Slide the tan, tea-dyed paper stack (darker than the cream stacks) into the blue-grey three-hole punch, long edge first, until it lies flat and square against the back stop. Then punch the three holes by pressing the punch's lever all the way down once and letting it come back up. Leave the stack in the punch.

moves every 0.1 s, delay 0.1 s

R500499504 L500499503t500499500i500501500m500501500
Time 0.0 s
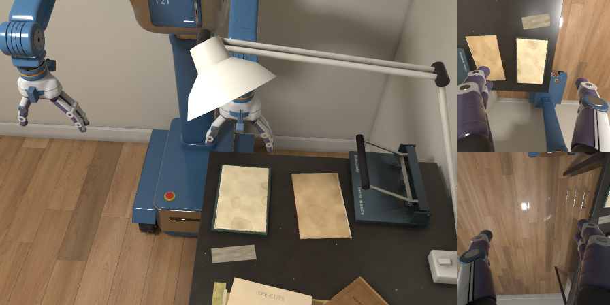C547 R392698457500600500600500493126t500425646i512574647m488574647e398625542 L504707450500600500400500507126t500575645i512426647m488426647e510626533

L508503502498500500500t500488500i500512500m500512500
L520512500495500500500i500512500m500512500
L534521498492501500500t500489500i500511500m500511500
L543527496490501499500t500493499i500511499m500511499
L548532496488501499500t500494500i500511500m500511500
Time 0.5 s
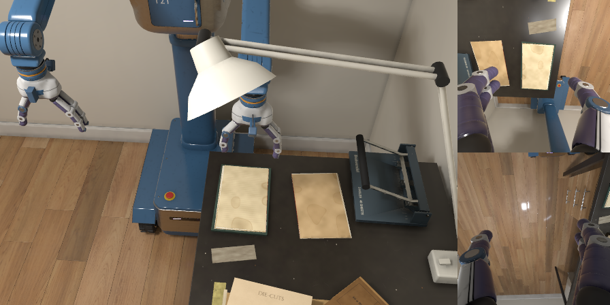C547 R392697457500600500600500493126t500425646i512574647m488574647e398625542 L516715448500600491400500508104t500561646i512440647m488440647e518626534

R501500504 L547533495488501499500t500494500i500511500m500511500
L546535495488500499500t500494500i500512500m500512500
L545536494489500498500t500493500i500505500m500505500
L544538493489500498500t500492500i500505500m500505500
L543540493489501498500t500491500i500503500m500503500
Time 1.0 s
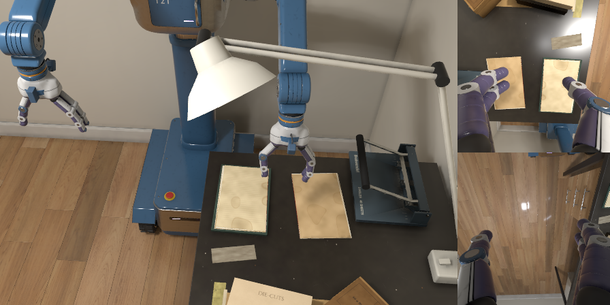C547 R392697457500600500600500493126t500425646i512574647m488574647e398625542 L540735442500595470400503509079t500551646i512454647m488454647e536632533

L541541492490501499500t500502500i500502500m500502500
L538540491490500499500t500496500i500508500m500508500
L535539490490500499500i500501500m500501500
L531537490491500498500
L529537489492500498500t500497500i500501500m500501500
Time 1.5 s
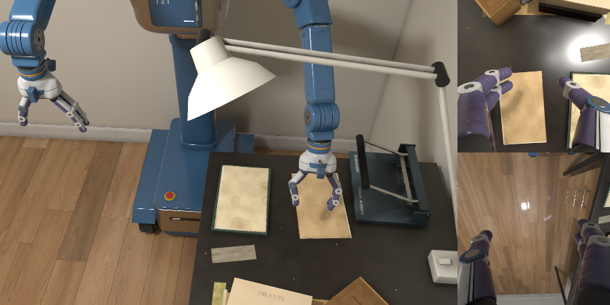C547 R392697457500600500600500493126t500425646i512574647m488574647e398625542 L556754436500590456401505510071t500546646i512458647m488458647e546649528

L526537488492500499500t500490499i500508499m500508499
L522533489492500499500t500499500i500499500m500499500
L516526492494500499500
L509516496496500499500
L503506500
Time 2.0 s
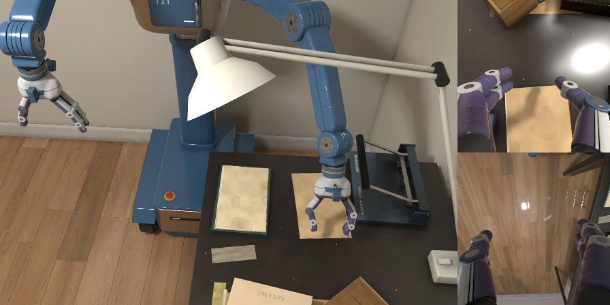C547 R392697457500600500600500493126t500425646i512574647m488574647e398625542 L566770429501585448401507510069t500544646i512458647m488458647e547666523

L501499503498500500500
hold
hold
hold
hold
hold
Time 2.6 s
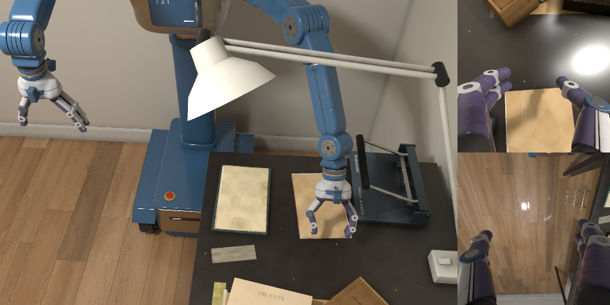C547 R392697457500600500600500493126t500425646i512574647m488574647e398625542 L566770429501585447401507510070t500544646i512457647m488457647e547667523

hold
L501497505500500500500
hold
hold
L501500504
L500505502
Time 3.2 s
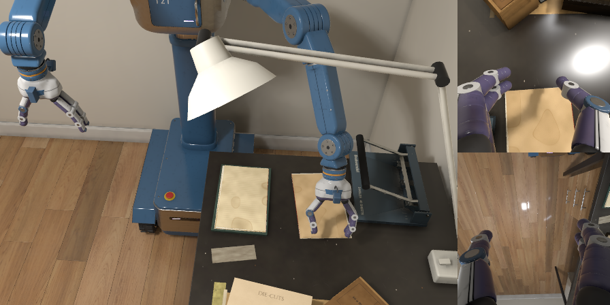C547 R392697457500600500600500493126t500425646i512574647m488574647e398625542 L566770429501585447401507510070t500544646i512457647m488457647e547667523

L500512501
L499518500500500499500
L499521500
L498521502499501499500
L499517506
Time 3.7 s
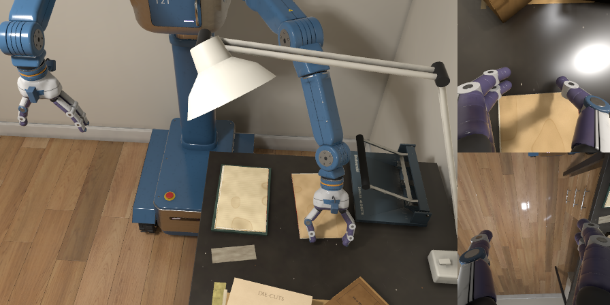C547 R392697457500600500600500493126t500425646i512574647m488574647e398625542 L566781427501585448401508511070t500544646i512457647m488457647e544678521

L499511507
L500510509500500500500
L500510509
hold
L500510509
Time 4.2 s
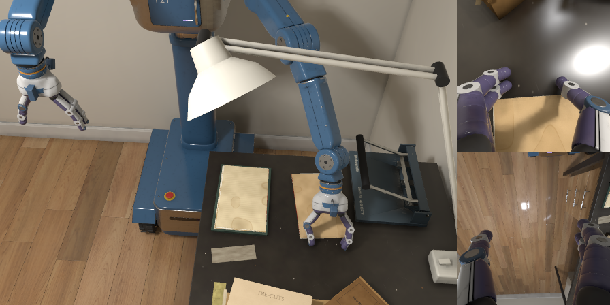C547 R392697458500600500600500493126t500425646i512574647m488574647e398625542 L566781426500584446401507511070t500544645i512457647m488457646e544681521

hold
hold
L500507512
L500504514502500499500
L500502519504500499500
L500500522505500499500
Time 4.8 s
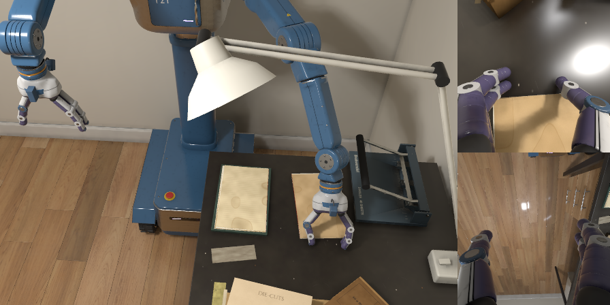C547 R392697457500600500600500493126t500425646i512574647m488574647e398625542 L565781428500585447401507511069t500543645i512457647m488456646e545678521

L501499526506500499500
L501499527508500499500
L502499530510500499500t500501500
L502500532511500499500
L502500534513500499500
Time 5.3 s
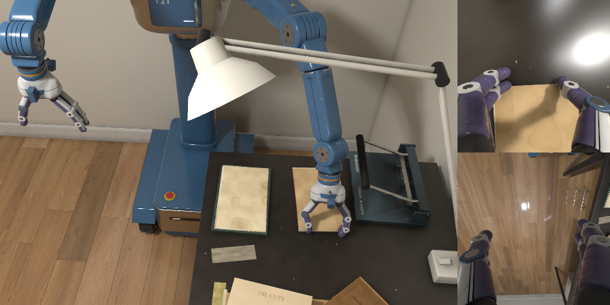C547 R392697457500600500600500493126t500425646i512574647m488574647e398625542 L565781440501591459401506511070t500544646i512457647m488457647e547669523

L502500535514500499500
L503500534514500499500
L503499531513499499500
L502499526511499499500
L502499521509499499500
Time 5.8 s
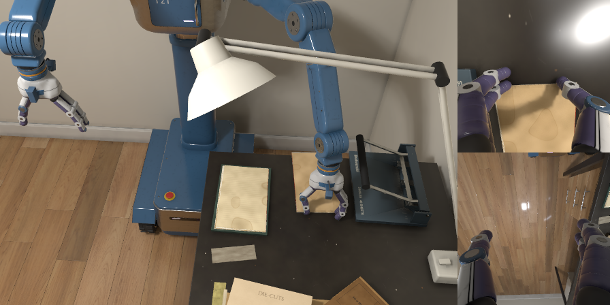C547 R392697457500600500600500493126t500425646i512574647m488574647e398625542 L565782456501598481401503512070t500544645i512457647m488457647e549664525

L502499514
L502499508502500500500
hold
Lt500500501
hold
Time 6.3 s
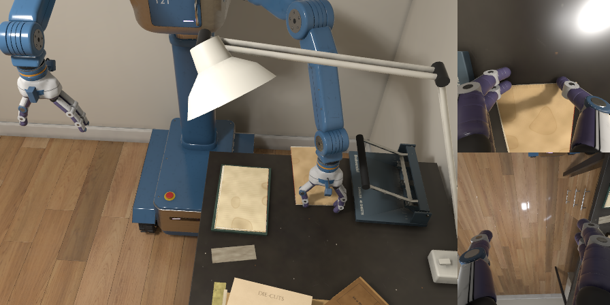C547 R392697457500600500600500493126t500425646i512574647m488574647e398625542 L565782458501599486401502513070t500545646i512457647m488457647e550664525

R500496504e499522481 L501494504e489516492
R500488504e499514481 L501487504e489508492
R500479504e499506480 L502478503e489500492
R500474505e499503480 L502471504t500500499e490494492
R500473506e499504480 L502469504e490492493
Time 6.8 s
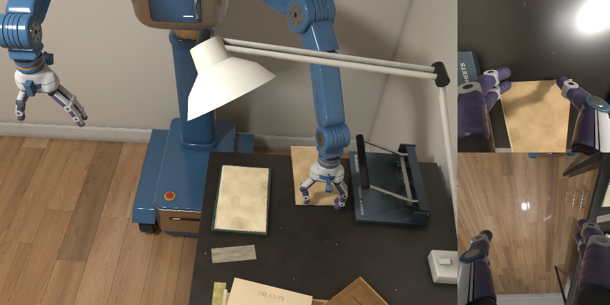C547 R392688457500600500600500493126t500425646i512574647m488574647e398618542 L565773459500599486401502513070t500544646i512457647m488457647e550656525

R501476506e499505480 L502472504e490495493
R501480506501500500500e499507479 L502477504e489499492
R501481506e499507478 L502477504e489499491
R500482506e499506478 L502477503e488499491
R500484507e498506478 L502478504e488501490
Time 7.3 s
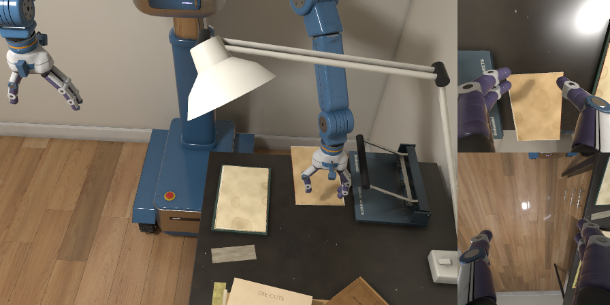C547 R392677457500600500600500493126t500425646i512574647m488574647e398606543 L565761458500599486401502513070t500545645i512457647m488457647e550644525

R500488507e498508478 L502484505e487505490
hold
L502497504
hold
hold
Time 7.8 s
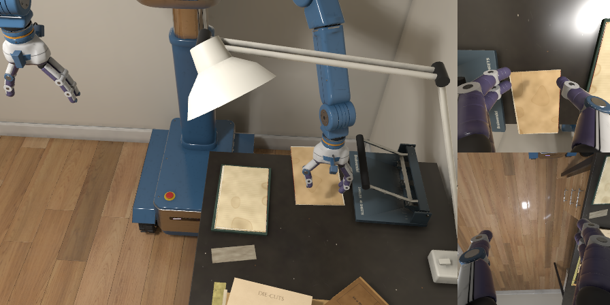C547 R392674457500600499600500493126t500425646i512574647m488574647e398601543 L565759458500599486401502513070t500545645i512457647m488457647e550640525

hold
hold
L500499505500500499500
L498503508499502500500
L494508512497506501500
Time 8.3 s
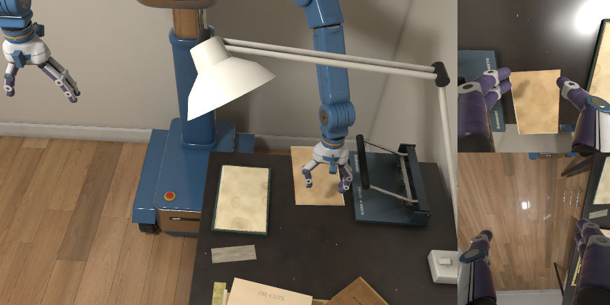C547 R392674457500600499600500493126t500425646i512574647m488574647e398601543 L564760459500599485401502514070t500545645i512457647m488457647e550640525

L492512517494508501500
L489515523493510500500
L487516529492512499500
L485515536492513497500
L486512542492512494500
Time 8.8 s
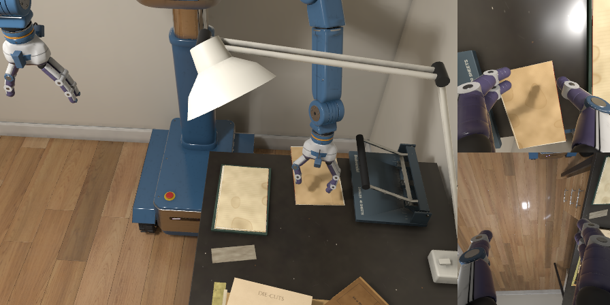C547 R392674457500600500600500493126t500425646i512574647m488574647e398601543 L556769472497596472406507534070t500545645i512457647m488457647e554639528

L488510548494512491500
L488507555497512488500
L489499558499512486500
L492497558501513485500
L495494560504512484500
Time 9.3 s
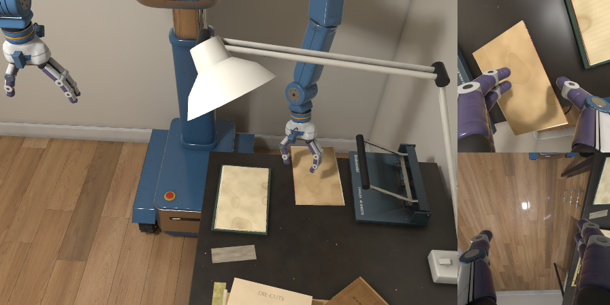C547 R392674457500600500600500493126t500425646i512574647m488574647e398601543 L551771499511594468420528554070t500545645i512457647m488457647e560637532

L498491556506511485500
L499490548507510487500
L500491539506508490500
L501493528505506493500
L502495517503503496500
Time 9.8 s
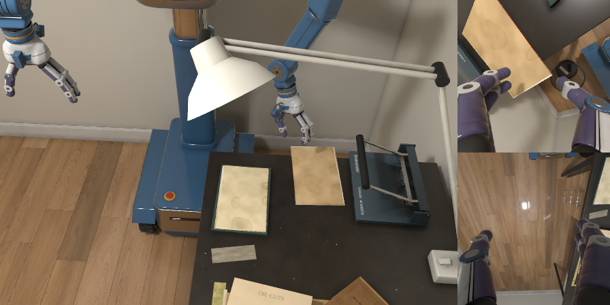C547 R392674457500600500600500493126t500425646i512574647m488574647e398601543 L550767518523593473434536566070t500545645i512457647m488457647e564637535

hold
L503499504501500499500
hold
hold
hold
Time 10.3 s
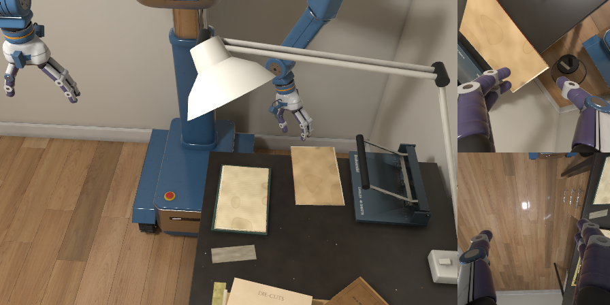C547 R392674457500600500600500493126t500425646i512574647m488574647e398601543 L550767519525593474436536568070t500545645i512457647m488457647e564637535

hold
L503499503
hold
L503499503
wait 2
L501506505496500496500t500495500i500505500m500505500
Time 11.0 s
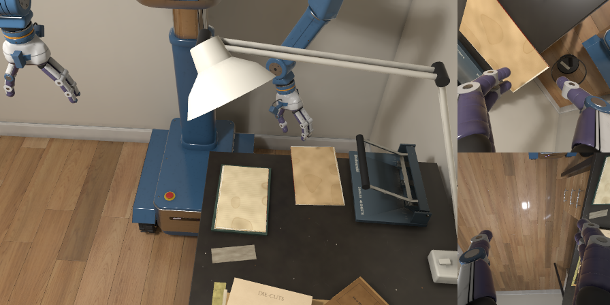C547 R392674457500600500600500493126t500425646i512574647m488574647e398601543 L550767519525593474436536568070t500545645i512457647m488457647e565637535

L499513507492500492500
L496519508489500489500t500495500i500505500m500505500
L496521506487500487500t500495500i500505500m500505500
L497522505485500486500t500495500i500505500m500505500
L498522504484500486500t500495500i500505500m500505500
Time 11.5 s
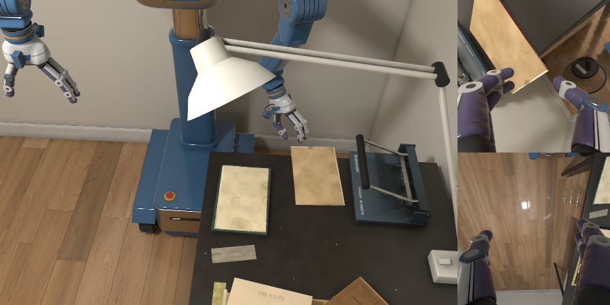C547 R392674456500600499600500493126t500425646i512574647m488574647e398601543 L549777521544578455446563556055t500537645i512464647m488464647e536656518

L501520502485500486500t500495500i500505500m500505500
L503518500486500486500t500495500i500505500m500505500
L506514496487500487500t500495500i500505500m500505500
L509509493489500489500t500495500i500505500m500505500
L510504493493500492500t500495500i500505500m500505500
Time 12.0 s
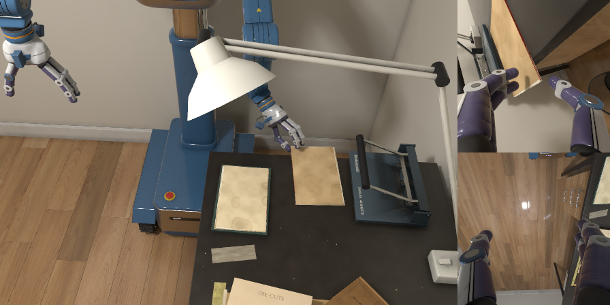C547 R392674457500600499600500493126t500425646i512574647m488574647e398601543 L551784519557557440461583541043t500530645i512471647m488470647e518680520

L508501494496500495500t500495500i500505500m500505500
L505500497498500498500t500495500i500505500m500505500
Lt500495500i500505500m500505500
L501499502t500495500i500505500m500505500
Lt500495500i500505500m500505500
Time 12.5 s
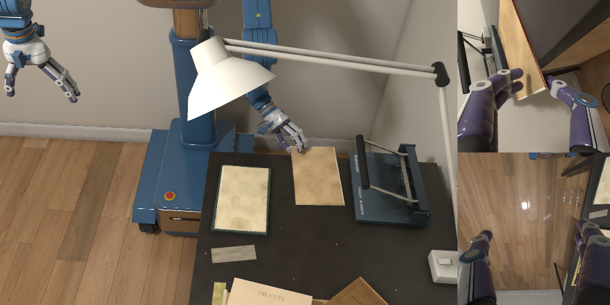C547 R392674457500600500600500493126t500425646i512574647m488574647e398601543 L553785517559552438464586538028t500523645i512478647m488477647e518682521

Lt500495500i500505500m500505500
Lt500495500i500505500m500505500
Lt500495500i500505500m500505500
Lt500495500i500505500m500505500
Lt500495500i500505500m500505500
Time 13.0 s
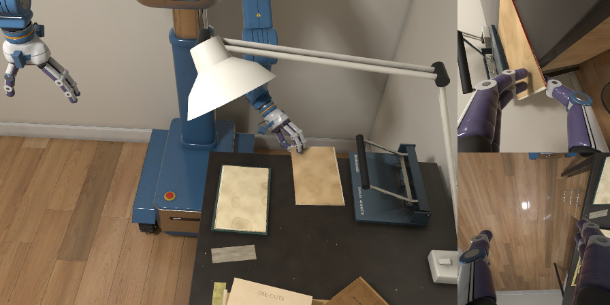C547 R392674457500600500600500493126t500425646i512574647m488574647e398601543 L553785517559552438464586538014t500516645i512485647m488484647e518682521

Lt500495500i500505500m500505500
Lt500501500i500505500m500505500
Li500506500m500505500
L500496502499500499500i500506500m500506500
L500491501497500498500i500506500m500506500
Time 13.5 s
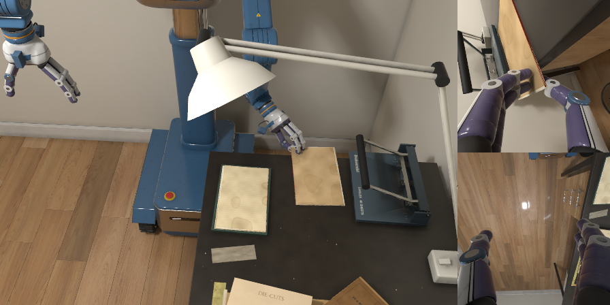C547 R392674457500600500600500493126t500425646i512574647m488574647e398601543 L553784517559551438465586537007t500516646i512491647m488491647e518682521

L500484500495500496500t500494498i500503498m500503498
L501479499493500493500t500484493i500509495m500509495
L502476495490501490500t500477489i500514492m500514492
L503475490488502488500t500478489i500515492m500516492
L503478486486502487500i500516492m500516492
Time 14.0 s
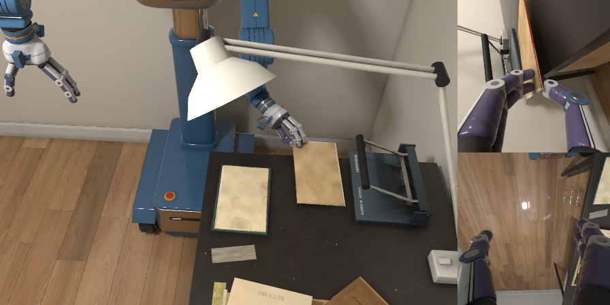C547 R392674457500600500600500493126t500425646i512574647m488574647e398601543 L554774514564534431477594525000t500510644i512494646m488495645e516682521

L504480484485502487500
L504484483485503487500
L504486484486503487500i500517491m500517491
L504490487488502489500
L503494491491502493500
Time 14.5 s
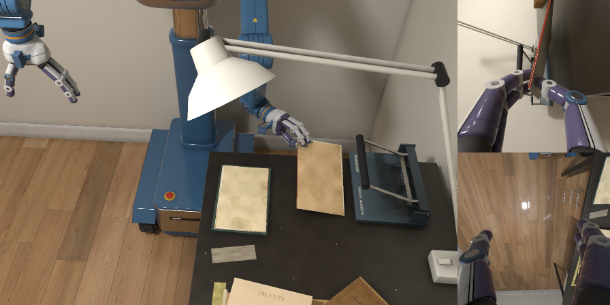C547 R392674457500600500600500493126t500425646i512574647m488574647e398601543 L556765504565500424500600500000t500508643i512494646m488494646e516689524

L502497495495501496500t500484492m500518490
hold
hold
hold
hold
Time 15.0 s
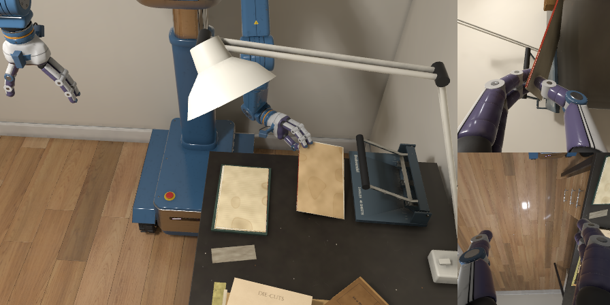C547 R392674457500600500600500493126t500425646i512574647m488574647e398601543 L556765503564497423502600498000t500508643i512494646m488494646e517690524

hold
L499499501
hold
L499499502
L500499502499500500500
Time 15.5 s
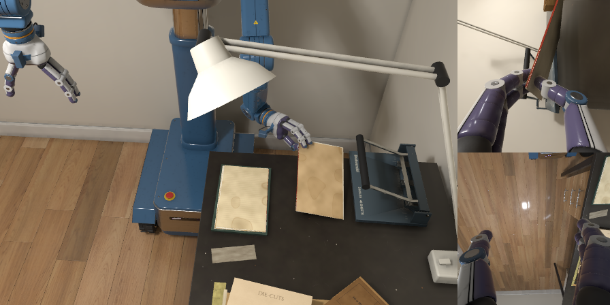C547 R392674457500600500600500493126t500425646i512574647m488574647e398601543 L556765503564497423502600498000t500508643i512494646m488494646e516690524

Li500518490m500519489
L500497502
L501486503496497502500
L502473503493493504500
L504467504491489505500
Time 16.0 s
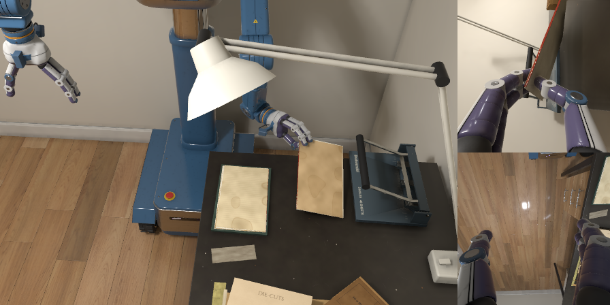C547 R392674457500600500600500493126t500425646i512574647m488574647e398601543 L556759503567495426499600493000t500508643i512494646m488494646e515686522

L505468504491487505500
L504479503494491502500t500485493m500520489
hold
L501499502499499500500
hold
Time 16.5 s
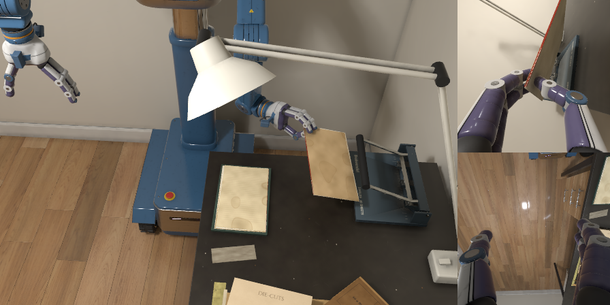C547 R392674457500600500600500493126t500425646i512574647m488574647e398601543 L558751504576493435496599485000t500508643i512494646m488494646e512678519

L500499502
L501500502
L508508503499501499500
L517517505499502498500
L528521506500504498500
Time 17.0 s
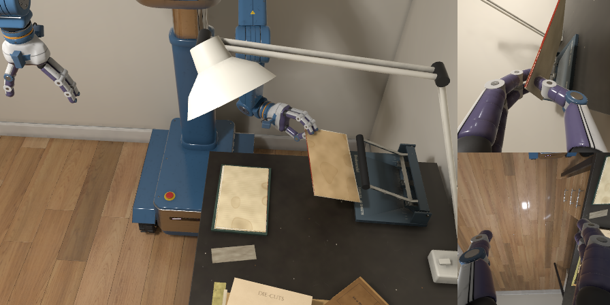C547 R392674457500600500600500493126t500425646i512574647m488574647e398601543 L561754505575492435497599484000t500508643i512494646m488494646e516682521

L535521506501506498500
L539519505503508498500
L538516505504508498500
L536515504507507499500t500486494i500519490m500521488
L531515504511506501500
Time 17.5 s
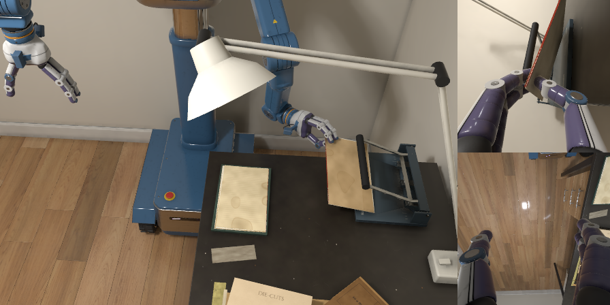C547 R392674457500600500600500493126t500425646i512574647m488574647e398601543 L581765506566495425499600493000t500508643i512494646m488494646e536691528

L523515503514505505500
L513514502516503509500
L506512501517502511500
L503510501517501512500
L501507501516500512500t500483491i500517490m500518489
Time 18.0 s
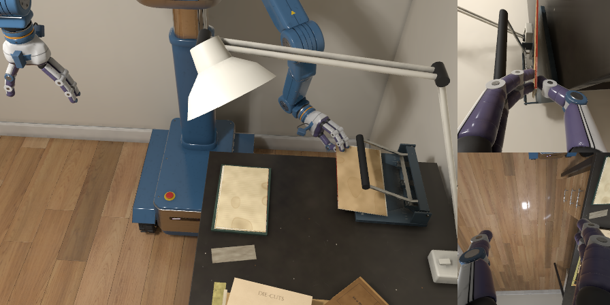C547 R392674457500600500600500493126t500425646i512574647m488574647e398601543 L586773506561527425483596521000t500510645i512496646m488496645e550682529

L501506501516500513500
L502505501516500513500
L502504500516501513500i500515492m500516491
L502503500514501512500
L501502501512500510500
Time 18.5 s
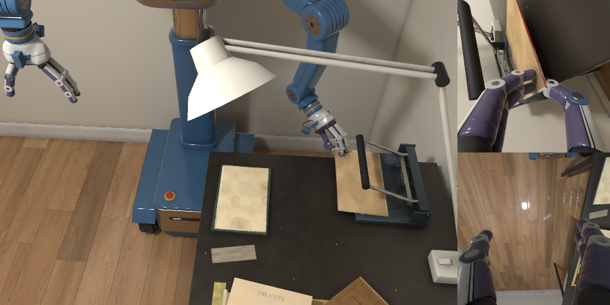C547 R392674457500600500600500493126t500425646i512574647m488574647e398601543 L586776506552555435465584542000t500514646i512495645m488497645e564665533

L501502502509500507500t500478489m500515492
hold
hold
hold
L501502503514500509500t500482492i500512495m500511494
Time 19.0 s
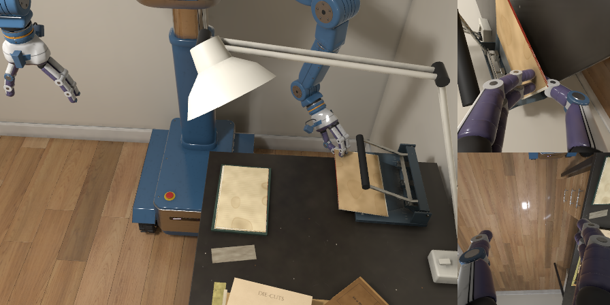C547 R392674457500600500600500493126t500425646i512574647m488574647e398601543 L586776506549560437461580546002t500514646i512494645m488496645e567661536

L501502504523500516500t500494498i500504499m500504499
L501502506525500519500t500500499i500500501m500499500
L502503506522499517500t500501499i500500499m500499500
L502503505518499514500t500499498i500499499m500498499
L501501504515500512500t500502497i500490499m500488499
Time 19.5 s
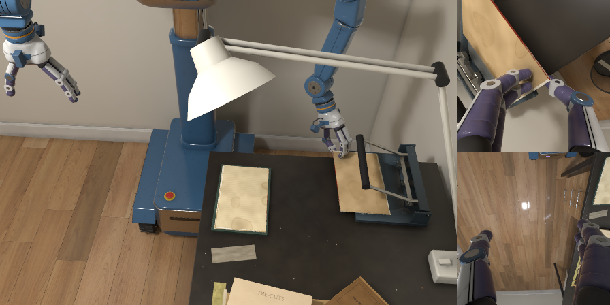C547 R392674457500600500600500493126t500425646i512574647m488574647e398601543 L585778507531587462445549568016t500523648i512490646m488490646e580649550

L500500505513500509500t500502497i500487500m500486499
L500498505510500507500t500502498i500490501m500488501
L500498505506500505500t500499500m500495501
L501497506
L500493508
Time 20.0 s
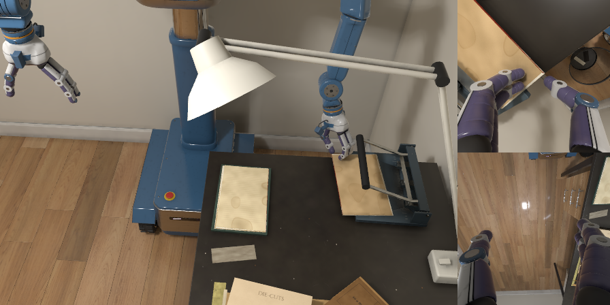C547 R392674457500600500600500493126t500425646i512574647m488574647e398601543 L584779508520594474440533573028t500523645i512478646m488478646e582646552

L498488510
L494481510
L491478509
L494483507
hold
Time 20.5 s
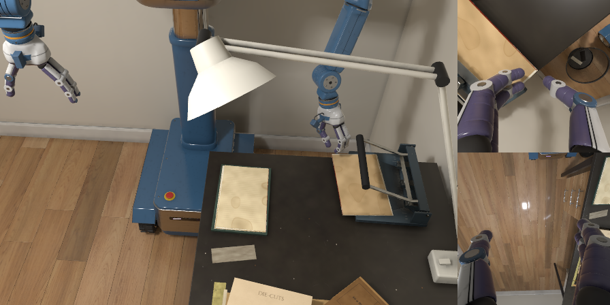C547 R392674457500600500600500493126t500425646i512574647m488574647e398601543 L579772511520594474440533573027t500523645i512478646m488478646e588645563

hold
hold
hold
hold
L504494506
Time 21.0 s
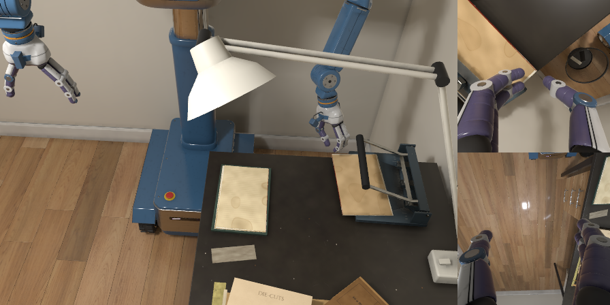C547 R392674457500600500600500493126t500425646i512574647m488574647e398601543 L579772510520595475441533574027t500523645i512478646m488478646e588645563

hold
hold
hold
L499495499503503496500t500507500i500494500m500494500
L494494493506506492500t500519500i500482500m500482500
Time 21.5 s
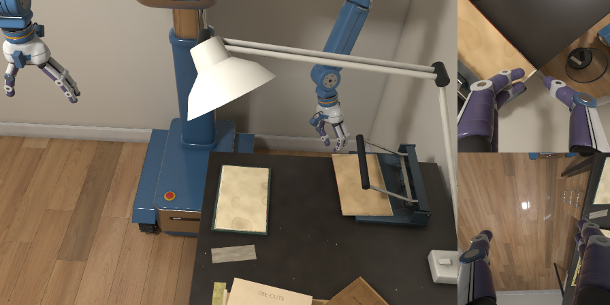C547 R392674457500600500600500493126t500425646i512574647m488574647e398601543 L579772510522594475442533575029t500524645i512477646m488477646e587644561

L489493486509508488500t500520500i500480500m500480500
L487494484510509486500t500515500
L488496483511510486500i500492500m500492500
L491497484511510486500
L493498484511510486500
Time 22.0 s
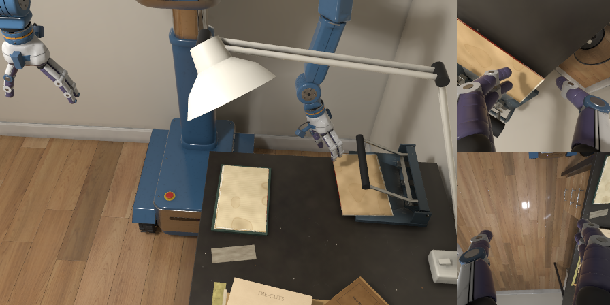C547 R392674457500600499600500493126t500425646i512574647m488574647e398601543 L573770500542590487465529589069t500544646i512458646m488458646e560638532

L495499483511510486500
L496501482511511485500
L497503481511511485500
L497506481510510486500
L498509481510510486500
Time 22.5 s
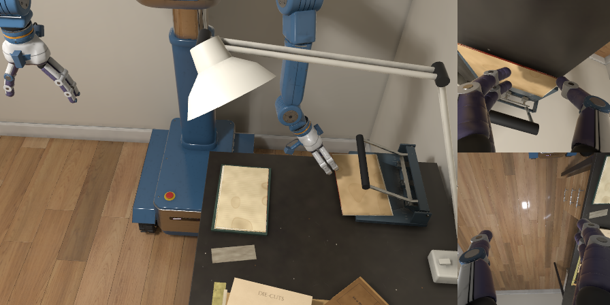C547 R392674457500600499600500493126t500425646i512574647m488574647e398601543 L572772489560580493486519597069t500544646i512458647m488457646e537646519

L502513482508509488500
L507515483507507490500
L515512489504505493500
L521507496
L527501500
